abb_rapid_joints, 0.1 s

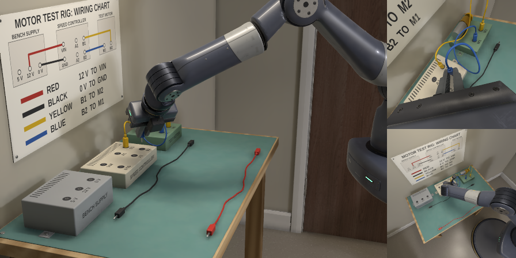R joints -6 61 52 -48 65 98, 709 -80 94, 23 -65 -72, -94 -33 1, 11. Torso joints 463. Base. Camera 730 1176 524, -11 -94 -32, -99 12 -1
MoveAbsJ [-6.2,61.2,52.2,-48.4,64.5,97.8], vmax, fine, tool0;
g_MoveTo 10.7;
Set_torso [462.6];
Set_base [0.0,0.0,0.0];

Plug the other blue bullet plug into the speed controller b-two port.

MoveAbsJ [-6.1,62.1,52.7,-50.1,63.8,99.3], vmax, fine, tool0;
g_MoveTo 0.0;
Set_base [0.0,0.1,0.0];
